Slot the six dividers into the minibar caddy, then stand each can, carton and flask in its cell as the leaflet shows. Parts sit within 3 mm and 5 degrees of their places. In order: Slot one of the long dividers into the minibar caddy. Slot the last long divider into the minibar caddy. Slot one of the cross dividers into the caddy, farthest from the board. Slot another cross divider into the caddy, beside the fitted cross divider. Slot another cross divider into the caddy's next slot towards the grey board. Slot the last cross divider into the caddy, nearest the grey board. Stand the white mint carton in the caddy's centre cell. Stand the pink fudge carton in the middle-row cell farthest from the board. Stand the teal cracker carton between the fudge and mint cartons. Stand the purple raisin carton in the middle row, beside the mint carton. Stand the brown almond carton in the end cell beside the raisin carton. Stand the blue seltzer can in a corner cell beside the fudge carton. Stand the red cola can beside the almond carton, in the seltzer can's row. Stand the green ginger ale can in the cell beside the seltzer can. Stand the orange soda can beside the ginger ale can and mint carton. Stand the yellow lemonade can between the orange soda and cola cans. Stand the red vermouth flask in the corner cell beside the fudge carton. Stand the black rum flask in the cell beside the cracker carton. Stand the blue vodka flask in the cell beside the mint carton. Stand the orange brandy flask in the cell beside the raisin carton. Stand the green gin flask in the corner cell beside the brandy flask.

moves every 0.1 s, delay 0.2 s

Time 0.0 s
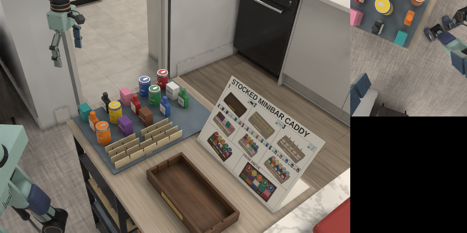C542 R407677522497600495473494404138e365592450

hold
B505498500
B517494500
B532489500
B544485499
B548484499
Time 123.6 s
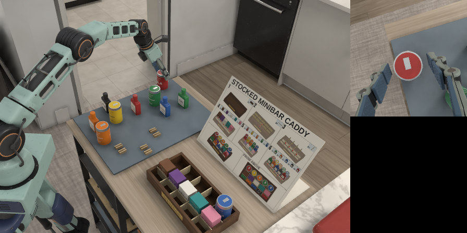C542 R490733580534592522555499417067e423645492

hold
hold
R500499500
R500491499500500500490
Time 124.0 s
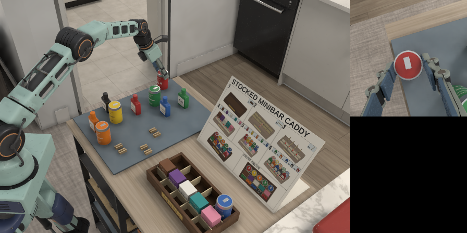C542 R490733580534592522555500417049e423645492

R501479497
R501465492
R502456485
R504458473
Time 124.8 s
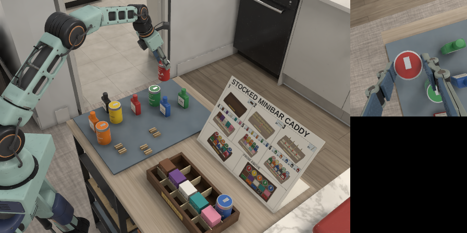C542 R492711566534591523555500417049e422627481

R507489448
R507494448499499501500
R507497449
R508499448
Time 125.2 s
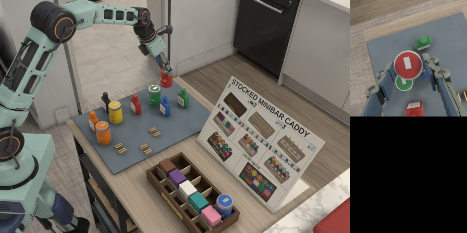C542 R495705545534591523556500417049e420613465

R508500446500500500500
R507500446
R507501447499499500500
R507501448
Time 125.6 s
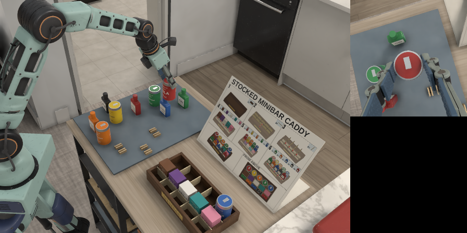C542 R498705522533591523556500417049e418604451

R508501448
R508501447
R507501449
R507502447
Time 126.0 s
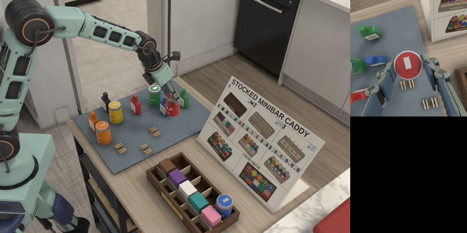C542 R502705499533591523557500418049e416599439

R507503446
R507505447
R508507449499499500500
R507509453
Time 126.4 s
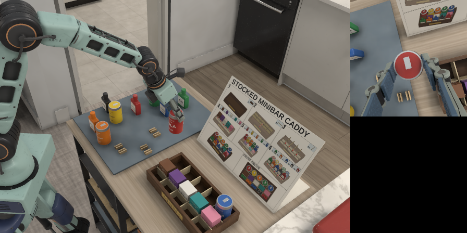C542 R504706476533592523557500418049e413597429

R506511457
R504513469
R502513482
R501508493
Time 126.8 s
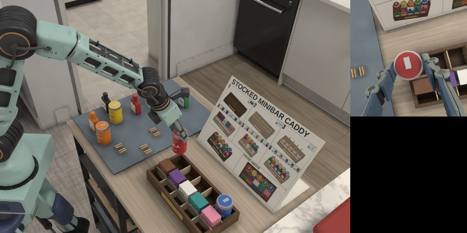C542 R507711457533592523558500419049e414597421

hold
hold
hold
R499505500
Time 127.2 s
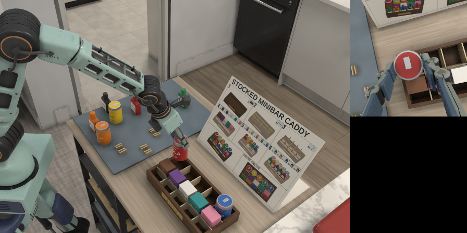C542 R508714454533592523558500419049e416598419

R499511500
R499520500501500500500
R500527500
R500530500
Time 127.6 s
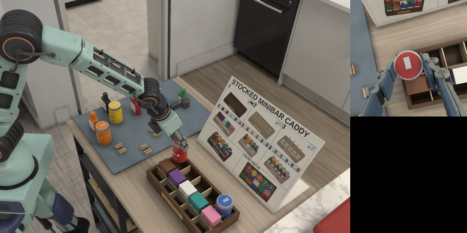C542 R508717454533592523558500419049e417598419

R500529501
R499522500
R499514500
R500506499
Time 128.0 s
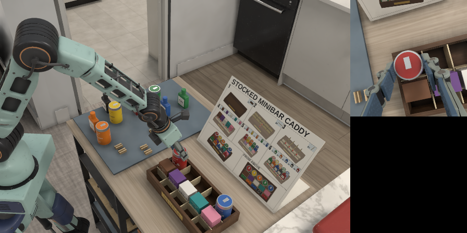C542 R507730454533592524558500419049e425602418

hold
hold
R500500500
R500500500500500500520
hold
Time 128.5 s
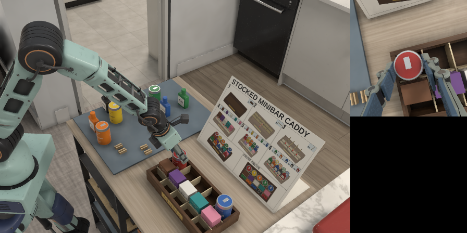C542 R507732454533592524558500419049e427604418

hold
hold
R500499500
R500492500
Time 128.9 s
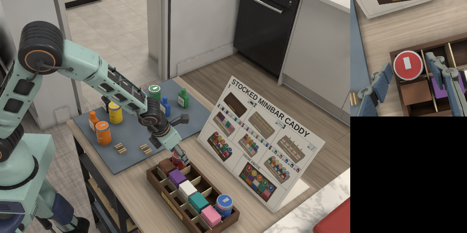C542 R507732454533591524558500419069e428604418

R500483501
R499469504500501501500
R497461510500503501500
R493467525500508502500
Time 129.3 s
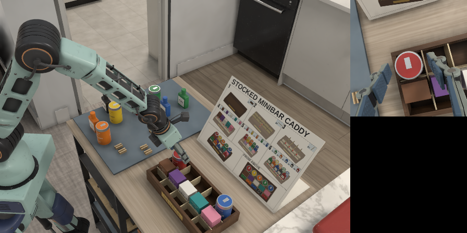C542 R507729454533591524558500419069e425602418

R490481540501514504500
R490494546501517506500
R490501544500518506500
R490504540500518505500
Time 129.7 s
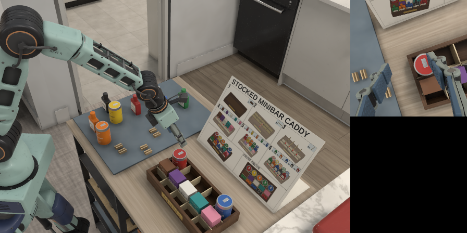C542 R505716464532592521548503412069e416598426

R490505538501518505500
R490505536501518505500
R491505535501518506500
R491504533501518505500
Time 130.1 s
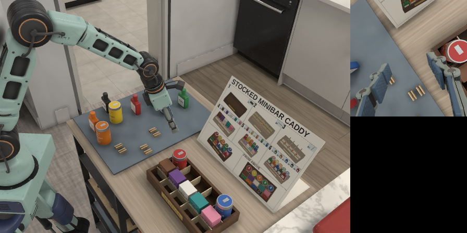C542 R500717482529595513522506403069e416600440

R492504533501518505500
R492504533501518505500
R492505533501518505500
R491504533501518505500
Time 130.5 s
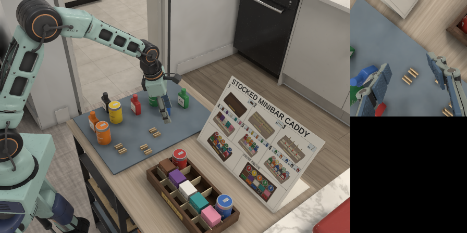C542 R497718496524597506494508400069e417604451

R491504534502518505500
R491504534502518505500
R491505534501518506500
R491505536501518506500
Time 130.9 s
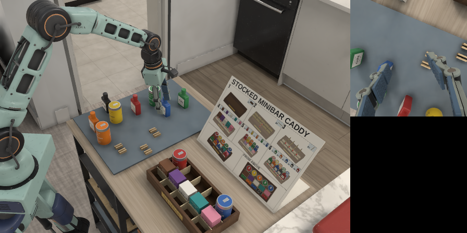C542 R493720511517598502467508406069e419610462

R491505537501517505500
R490504539501517505500
R489505541502518505500
R489505542502517505500
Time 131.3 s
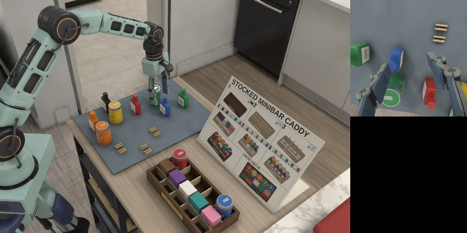C542 R489722526509600499443505418069e422619473

R490505541501515504500
R493504532501510503500
R495503521501506502500
R498501509501503501500
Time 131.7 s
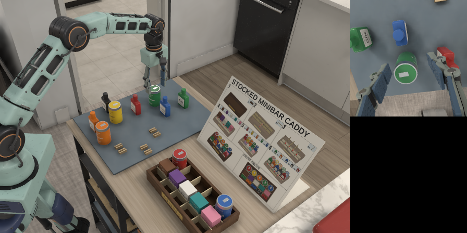C542 R484724544502600499424501435069e424632483

R499500503
hold
hold
R500504500
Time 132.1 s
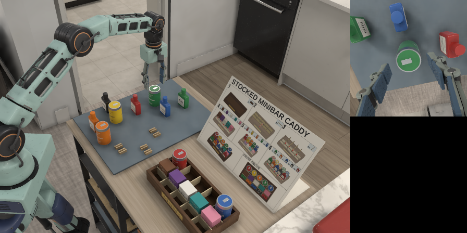C542 R483725550500600499420499440069e425638486

R500509500500499500500
R500515500
R501518501
R500517500
